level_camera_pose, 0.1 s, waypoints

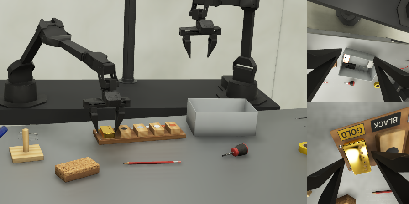R -125 622 1568, 3 99 -11, 96 0 29, 56. L 190 423 1855, 5 100 0, 99 -4 16, 66. Camera 1508, 1 31 95, 100 -5 0
R469655642503599489596500529056 L547606714505600500599496516066

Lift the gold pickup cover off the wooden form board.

R469655643503599489596500529027 L547606714505600500599495516066
